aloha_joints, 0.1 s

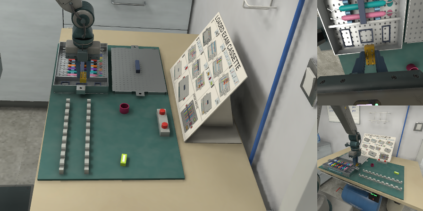R joints -13 22 -8 122 5 37 -86, 472 45 88, 0 0 -100, 100 -4 0, 21. Torso joints 579. Base. Camera 492 -1229 949, 16 78 -61, 99 -12 10
[-0.228, 0.378, -0.138, 2.126, 0.082, 0.639, -1.498, 0.19, 0.579, 0.000, 0.000, 0.000]

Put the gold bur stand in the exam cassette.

[-0.284, 0.321, -0.126, 2.241, 0.064, 0.589, -1.437, 0.00, 0.579, 0.000, 0.000, 0.000]
